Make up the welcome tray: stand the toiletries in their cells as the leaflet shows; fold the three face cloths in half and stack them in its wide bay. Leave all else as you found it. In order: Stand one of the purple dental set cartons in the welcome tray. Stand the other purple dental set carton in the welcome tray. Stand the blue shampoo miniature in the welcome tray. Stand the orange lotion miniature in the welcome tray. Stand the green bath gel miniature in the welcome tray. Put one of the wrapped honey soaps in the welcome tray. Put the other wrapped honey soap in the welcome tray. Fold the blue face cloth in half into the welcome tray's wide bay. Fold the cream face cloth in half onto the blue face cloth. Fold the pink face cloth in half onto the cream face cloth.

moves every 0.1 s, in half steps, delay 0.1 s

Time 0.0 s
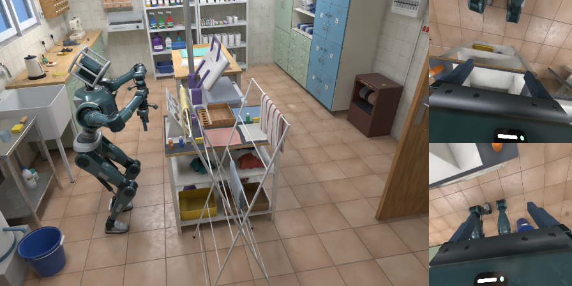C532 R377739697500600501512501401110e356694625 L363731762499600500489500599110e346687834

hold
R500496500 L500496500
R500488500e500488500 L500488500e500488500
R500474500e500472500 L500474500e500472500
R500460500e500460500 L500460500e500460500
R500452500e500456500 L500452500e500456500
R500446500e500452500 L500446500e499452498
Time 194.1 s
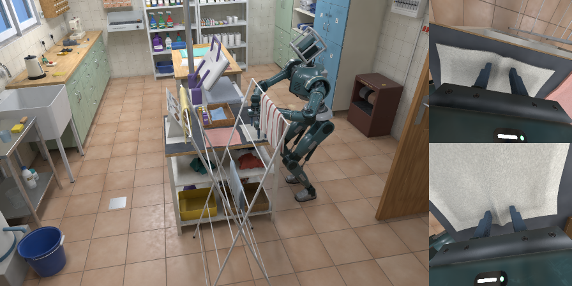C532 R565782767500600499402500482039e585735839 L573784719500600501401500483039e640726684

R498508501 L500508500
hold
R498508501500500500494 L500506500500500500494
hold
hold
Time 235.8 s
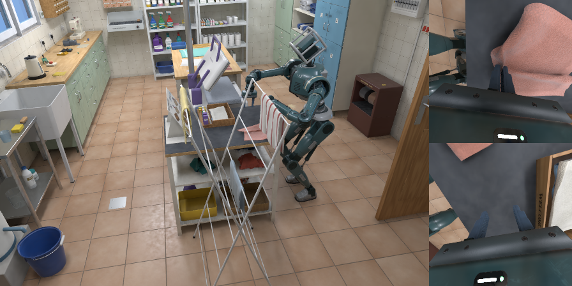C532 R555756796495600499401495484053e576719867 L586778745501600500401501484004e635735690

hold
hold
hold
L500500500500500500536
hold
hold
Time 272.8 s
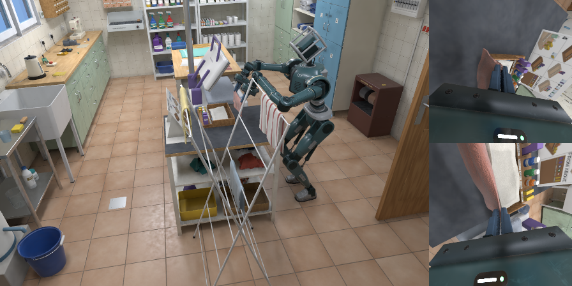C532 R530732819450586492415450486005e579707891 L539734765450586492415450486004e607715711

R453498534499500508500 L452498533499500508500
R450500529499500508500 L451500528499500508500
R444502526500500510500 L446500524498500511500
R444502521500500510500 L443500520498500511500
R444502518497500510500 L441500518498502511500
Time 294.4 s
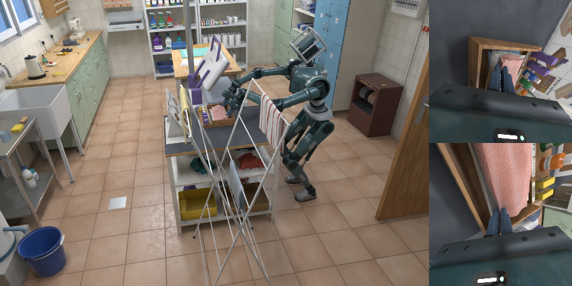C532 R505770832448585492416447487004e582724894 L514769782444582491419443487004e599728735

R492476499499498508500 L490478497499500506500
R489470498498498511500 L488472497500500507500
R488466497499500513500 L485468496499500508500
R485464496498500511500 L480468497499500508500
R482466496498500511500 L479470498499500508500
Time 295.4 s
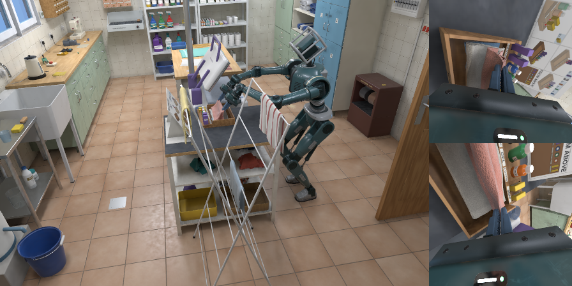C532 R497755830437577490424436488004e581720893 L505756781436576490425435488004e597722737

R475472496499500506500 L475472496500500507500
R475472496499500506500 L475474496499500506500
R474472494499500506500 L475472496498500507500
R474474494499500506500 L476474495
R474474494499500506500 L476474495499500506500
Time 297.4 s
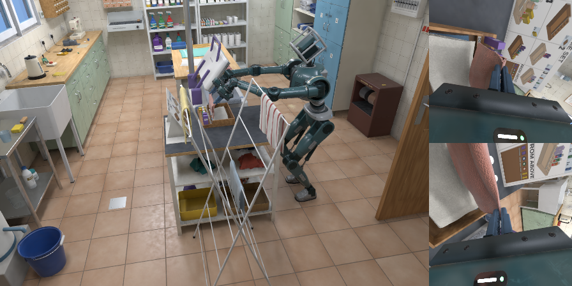C532 R481740827430571489430429489004e577714881 L489741778430571489430429489004e594712749

hold
hold
R499502498 L500504500
R499508498 L500508500
R502514499 L500512500
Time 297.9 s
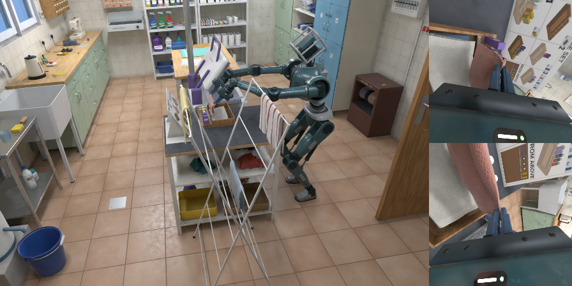C532 R481740827430571489430429489004e577714880 L489742778430571489430429489004e594712749

R503516500 L500516500
R504518502 L502520499
R506522501 L506524498
R510522500 L510522500
R516520501 L514520502e504508478
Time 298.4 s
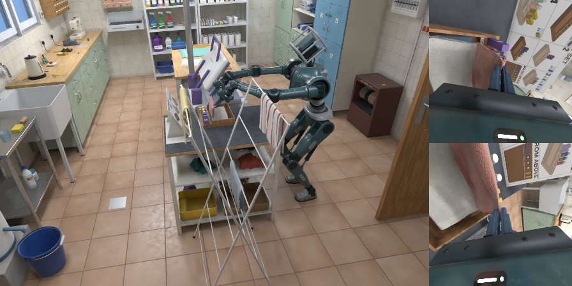C532 R482744827430571489430429489004e577716881 L490746778430571489430429489004e594715748

R518516504 L517518503e504510478
R520516503 L520516503e504512478
R520516503 L521516505
R520516503e504500519 L520516503
R520514503e503498518 L520516503
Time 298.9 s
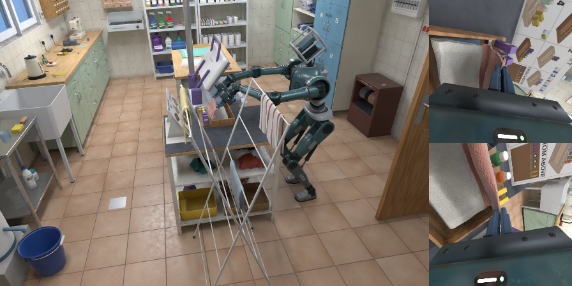C532 R486749828430571489430429489004e578719886 L495751778430570489431429489004e595718742

R520516503502500499500e506506515 L520518503502498499500
R520518503500498497500 L520516503
R520518503500500497500 L520516503500500497500
R520516503 L520518503
R521516502500500497500 L520518503500500497500
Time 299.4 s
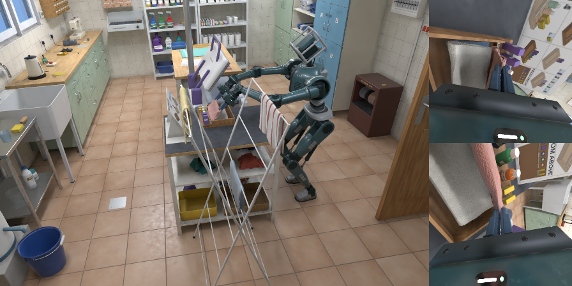C532 R491753829431572489429430488004e580720890 L500755779431571489430430488004e596721738

R520516503 L520518503
R520516503 L520516503
R520518503500500497500 L520518503500500497500
R520518503 L520518503
R520518503500500497500 L520516503500500497500
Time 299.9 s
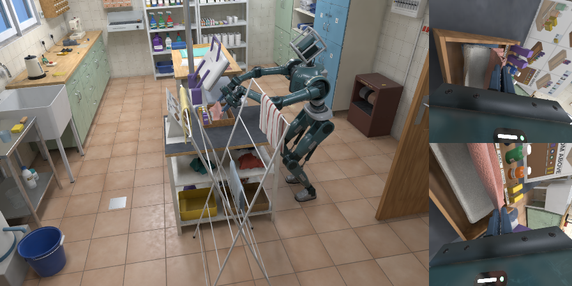C532 R497758830433573489428432488004e581722893 L505760780432573489428431488004e598724735

R520518503500500497500 L521518502500500497500
R520516503 L520518503500500497500
R520518503500500497500 L520518503500500497500
R520518503500500497500 L520518503500500497500
R520516503500500497500 L520518503500500497500
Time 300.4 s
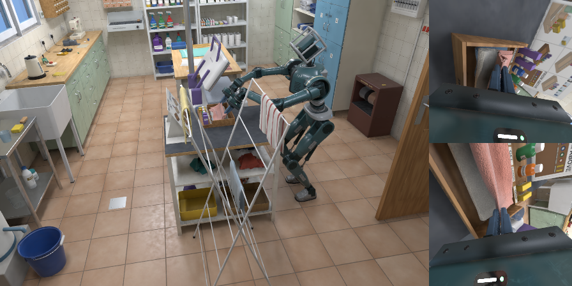C532 R502762830435575489426434488004e583724896 L510764781434575490426433488004e599727733

R517516503500500497500 L517516503500500497500
R514514502500500497500 L514512502500500497500
R511510502 L511510502
R508506501 L508508501
R504504502
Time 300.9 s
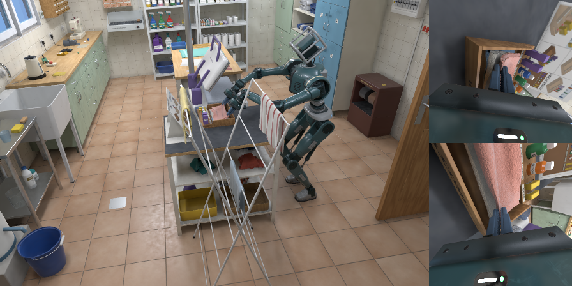C532 R506766831436576490425435488004e584726898 L514768782436576490425435488004e600729731

hold
hold
hold
R499498498502500499518 L497498500500500500518
R497496500 L496496501
R494496499 L496496501
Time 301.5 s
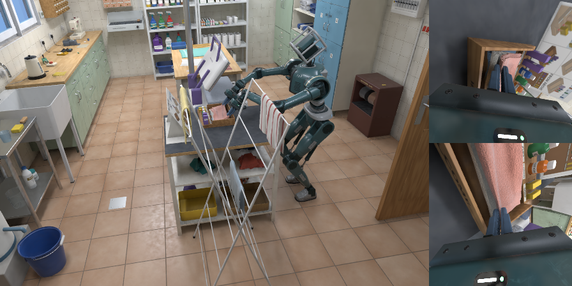C532 R506767831436577490425436488007e584726898 L515768782436576490425435488010e600730731

R496496501 L497496500
hold
hold
hold
R503496500 L504494502
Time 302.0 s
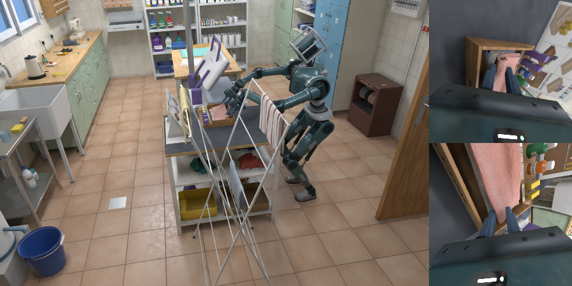C532 R506766831437577490424436487022e584726898 L514768782436576490425435488022e600729731

R508490501 L508488501499500498500
R514480502497500500500 L514480502
R518474504497500500504e502486513 L518476504500500497505
R522468504499500498500e502482513 L524470505
R527466503500500497508e503480515 L527466503500500497508
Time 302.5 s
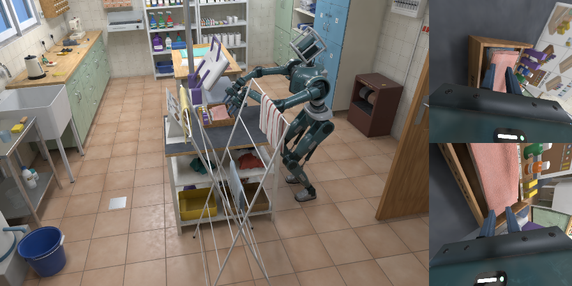C532 R509762832437577489424436488026e584724900 L517763782437577490424436488026e600728730

R528462504 L530462503500500497500
R528464504499500496504 L529464506501500494504
R528464504501500494500 L529464506501500494500
R529464506501500494508 L530464503501500494508
R532466504501500494500 L531466502501500494500
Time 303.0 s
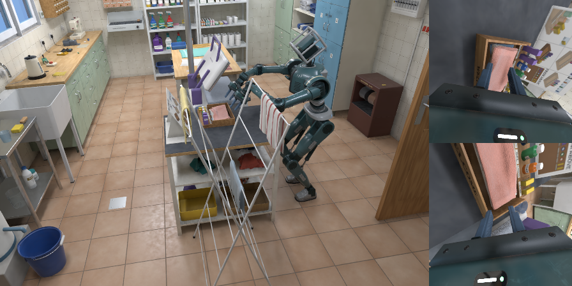C532 R516752833439579490422439488039e585720904 L525754783440579490422439487039e600724728

R535470507501502494513 L535472504500500493513e500480490
R539476509501500492500 L541478505500500493500
R541480509501500492518 L544480503501500492518
R543482508503500490500 L546482501503500490500
R543484508502500489518 L546484501502500489518
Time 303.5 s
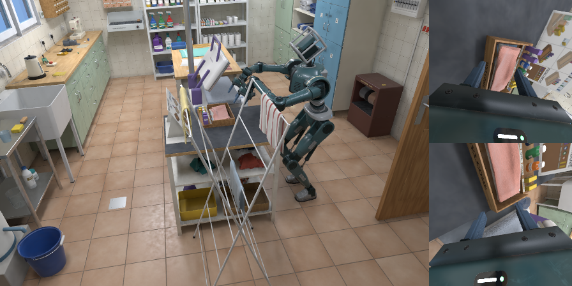C532 R526745835444582490419443487068e587716907 L535747784445583491418444487068e600721725

R544482510502500489500 L546484501500500490500
R544482510500500490518 L546482501500500490518
R544482510501500492500 L546482501503500490500
R543484511503500490514e507484512 L546484501503500490514e502478489
R539486509501500492500 L541486502501500492500e502470486
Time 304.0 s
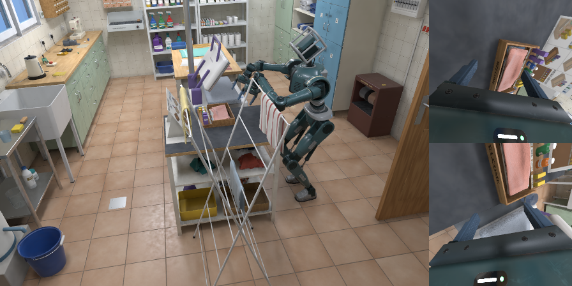C532 R538741837451587492414451486100e589714910 L547742785452587493414452486100e601719723

R532486506501500492505 L534486500500500493506e502466489
R525490504 L526490501500500493500e501468492
R517494503501500494500 L518494501e501478494
R510496503 L510498500500500497500e502488493
hold
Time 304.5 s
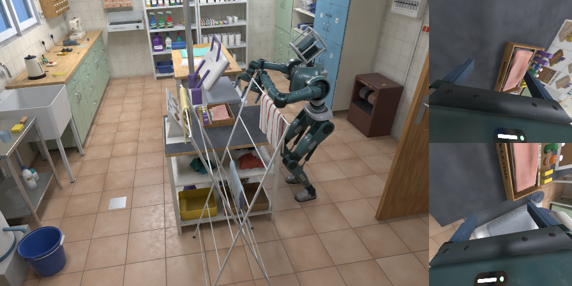C532 R545738839457590493411456486109e590711912 L554740785457590493411456486110e601712721

hold
hold
hold
hold
hold
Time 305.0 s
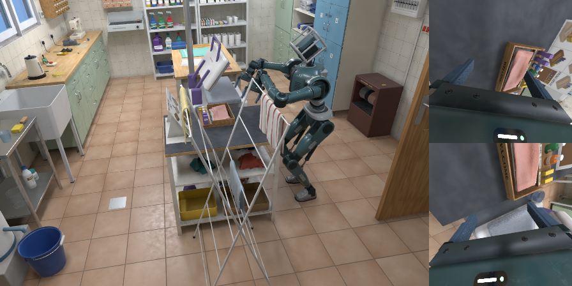C532 R545738839457590493411456486109e590710912 L554740785457590493411456486110e601711720

hold
hold
hold
hold
hold
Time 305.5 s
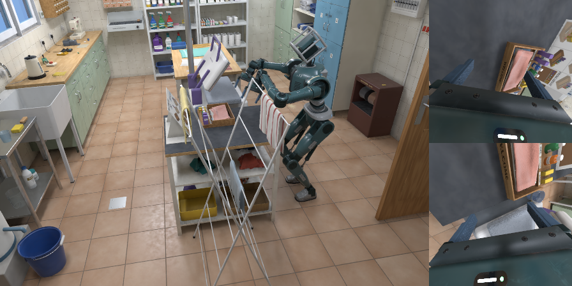C532 R545738839457590493411456486109e590710912 L554740785457590493411456486110e601711720

done
